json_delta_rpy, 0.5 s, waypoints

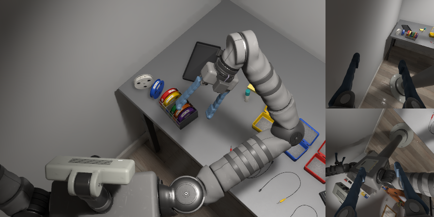R 270 -293 522, -25 56 -79, -9 -83 -55, 92. L 165 507 361, 76 -39 -52, -51 -86 -10, 124. Camera -296 -277 1594, 47 7 -88, -6 -99 -11

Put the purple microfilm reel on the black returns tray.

{"right": {"position": {"x": 95.6, "y": 3.5, "z": -191.4}, "rotation": {"roll": -12.1, "pitch": -32.1, "yaw": 13.7}}, "left": {"position": {"x": 0.0, "y": 0.1, "z": 0.0}, "rotation": {"roll": 0.0, "pitch": 0.1, "yaw": 0.0}}}
